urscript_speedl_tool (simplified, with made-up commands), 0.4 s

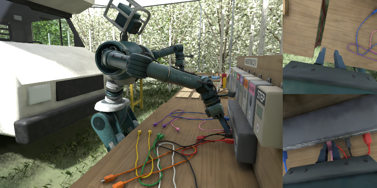R 359 302 780, 46 88 -16, -35 1 -94, 14. L 318 136 1471, 19 98 -7, -35 0 -94, 28. Base. Camera 368, 0 18 98, 100 2 0

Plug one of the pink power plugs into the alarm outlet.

right: speedl(in_tool([0.001, 0.000, -0.001, 0.00, 0.00, 0.00]), a=5)
right: rq_move(190)
left: speedl(in_tool([0.000, 0.000, 0.000, 0.00, 0.00, 0.00]), a=5)
left: rq_move(191)
set_base([-0.001, 0.000, -0.002])
